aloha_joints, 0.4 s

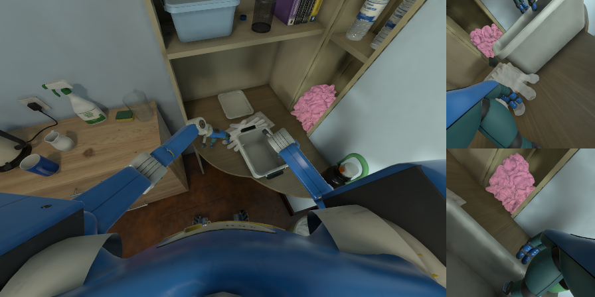R joints 0 29 -18 112 -10 -104 91, 435 -343 106, 0 0 -100, 28 -96 0, 45, tips 15 16 124, 21 77 125, 4 77 125. L joints 41 6 -38 42 65 -49 -60, 586 -37 14, 0 0 -100, -28 96 0, 85, tips 15 4 124, 21 -97 125, 4 -97 125. Torso joints 725. Base. Camera 119 -9 749, 51 -5 -86, -10 -99 0
[0.720, 0.097, -0.662, 0.736, 1.134, -0.858, -1.047, 0.89, 0.015, 0.004, 0.124, 0.021, -0.097, 0.125, 0.004, -0.097, 0.125, -0.002, 0.507, -0.314, 1.951, -0.171, -1.823, 1.592, 0.47, 0.015, 0.016, 0.124, 0.021, 0.077, 0.125, 0.004, 0.077, 0.125, 0.725, 0.000, 0.000, 0.000]

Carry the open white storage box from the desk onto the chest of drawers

[0.726, 0.091, -0.662, 0.717, 1.134, -0.855, -1.053, 0.90, 0.015, 0.004, 0.124, 0.021, -0.097, 0.125, 0.004, -0.097, 0.125, -0.007, 0.505, -0.335, 1.904, -0.175, -1.774, 1.621, 0.34, 0.015, 0.025, 0.123, 0.021, 0.071, 0.125, 0.004, 0.072, 0.124, 0.724, 0.000, 0.000, 0.000]
